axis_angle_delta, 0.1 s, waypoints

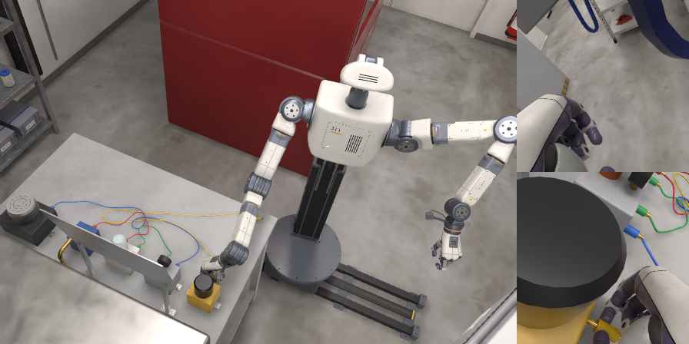R 638 -368 34, 20 14 -97, -17 -97 -17, 1, tips 18 35 106, 19 56 108, 7 45 63, -10 43 56, -22 42 51. L 417 434 232, 3 -9 -100, -96 -27 0, 14, tips 18 -27 107, 17 -68 108, 7 -44 75, -10 -40 66, -22 -39 60. Base. Camera 1370 -162 1681, -62 -8 -78, -24 97 9

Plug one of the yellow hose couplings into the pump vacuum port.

right position: 0.6 -0.1 0.0; rotation: 0.34 -0.93 -0.12 0.5; gripper: 0.0; thumb: 0.3 2.2 -1.5; index: 0.7 -2.5 -2.2; middle: 0.0 -0.1 0.0; ring: 0.0 0.0 0.0; little: 0.1 -0.1 0.0
left position: 0.0 0.0 0.0; rotation: 0.03 0.16 0.99 0.2; gripper: 1.4; thumb: 0.0 0.0 0.0; index: 0.0 -0.1 0.0; middle: 0.0 0.0 0.0; ring: 0.0 0.0 -0.1; little: 0.0 0.0 0.0
base: 0.0 0.0 0.1
